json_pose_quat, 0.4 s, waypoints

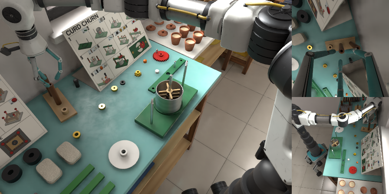R 636 -528 960, 1 -2 -100, -21 -98 2, 38, tips 0 -25 200, 22 13 200, -22 13 199. Base. Camera 401 134 1556, -14 -63 -76, -98 22 0
{"arm": {"position": [0.636, -0.528, 0.960], "rotation": [0.011, 0.994, -0.105, 0.008], "gripper": 0.038, "thumb": [0.000, -0.025, 0.200], "index": [0.022, 0.013, 0.200], "middle": [-0.022, 0.013, 0.199]}, "base": [0.000, 0.000, 0.000]}

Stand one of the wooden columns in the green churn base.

{"arm": {"position": [0.646, -0.532, 0.951], "rotation": [0.018, 0.995, -0.095, 0.014], "gripper": 0.037, "middle": [-0.021, 0.012, 0.199]}, "base": [0.000, 0.000, 0.001]}
